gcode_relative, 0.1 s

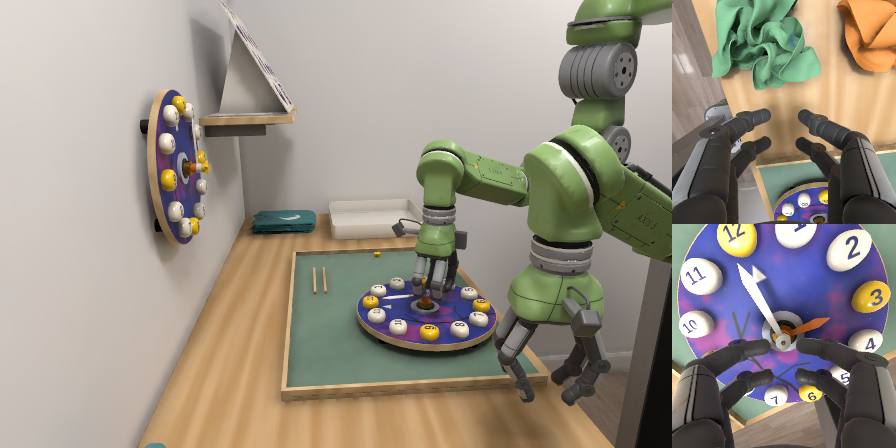R 465 -9 71, 0 0 -100, -53 -85 0, 24, tips 19 -20 130, 18 20 131, -18 19 130, -18 -20 130. L 431 339 123, 0 0 -100, 98 -18 0, 29, tips 19 23 147, 18 -23 146, -18 -23 146, -18 22 146. Base. Camera 697 784 463, -5 -96 -29, -100 6 -2

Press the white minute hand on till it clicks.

T1 G91 G1 X0.1 Y0.0 Z0.9 A0.0 B0.0 C0.0 S13.6
T2 G91 G1 X0.0 Y0.0 Z0.0 A0.0 B0.0 C0.0 S29.2
